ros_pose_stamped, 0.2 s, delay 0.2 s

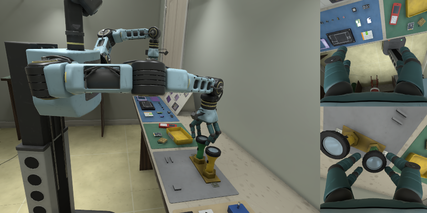R 581 -62 120, 0 0 -100, -61 79 0, 54, tips 19 -35 131, 19 35 131, -19 35 131, -19 -35 131. L 345 424 324, 0 0 -100, 0 -100 0, 112, tips 19 66 131, 19 -66 131, -19 -66 131, -19 66 131. Base. Camera 364 -744 467, 4 95 -31, 100 -2 7
right_pose: {position: {x: 0.5811, y: -0.0616, z: 0.1204}, orientation: {x: 0.325, y: -0.946, z: 0.000, w: 0.000}}
right_gripper: {position: 0.0540}
right_thumb: {thumb_x: 0.0192, thumb_y: -0.0350, thumb_z: 0.1307}
right_index: {index_x: 0.0186, index_y: 0.0352, index_z: 0.1309}
right_middle: {middle_x: -0.0186, middle_y: 0.0349, middle_z: 0.1311}
right_ring: {ring_x: -0.0186, ring_y: -0.0350, ring_z: 0.1309}
left_pose: {position: {x: 0.3450, y: 0.4235, z: 0.3236}, orientation: {x: 1.000, y: 0.000, z: -0.001, w: 0.001}}
left_gripper: {position: 0.1117}
left_thumb: {thumb_x: 0.0186, thumb_y: 0.0661, thumb_z: 0.1310}
left_index: {index_x: 0.0186, index_y: -0.0661, index_z: 0.1311}
left_middle: {middle_x: -0.0186, middle_y: -0.0661, middle_z: 0.1310}
left_ring: {ring_x: -0.0186, ring_y: 0.0661, ring_z: 0.1310}
base: {forward: 0.0000, left: 0.0000, turn_left: 0.000}

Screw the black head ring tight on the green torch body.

right_pose: {position: {x: 0.5811, y: -0.0614, z: 0.1202}, orientation: {x: 0.705, y: -0.710, z: 0.000, w: 0.002}}
right_gripper: {position: 0.0467}
right_thumb: {thumb_x: 0.0181, thumb_y: -0.0320, thumb_z: 0.1307}
right_index: {index_x: 0.0186, index_y: 0.0321, index_z: 0.1309}
right_middle: {middle_x: -0.0186, middle_y: 0.0319, middle_z: 0.1311}
right_ring: {ring_x: -0.0186, ring_y: -0.0320, ring_z: 0.1309}
left_pose: {position: {x: 0.3450, y: 0.4236, z: 0.3235}, orientation: {x: 1.000, y: 0.000, z: 0.000, w: 0.000}}
base: {forward: -0.0002, left: 0.0001, turn_left: 0.000}
